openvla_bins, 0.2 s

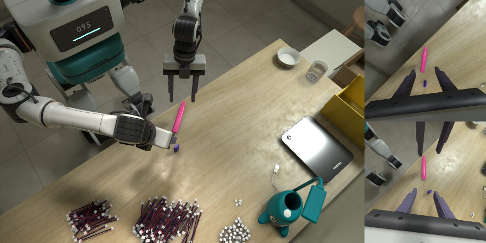R -58 50 829, 23 12 96, 92 30 -26, 56. L 0 -84 900, -4 65 76, 100 0 5, 64. Camera 885, 1 -46 -89

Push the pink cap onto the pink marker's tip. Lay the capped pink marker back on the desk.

140 131 136 141 142 151 112 123 142 133 122 135 142 128
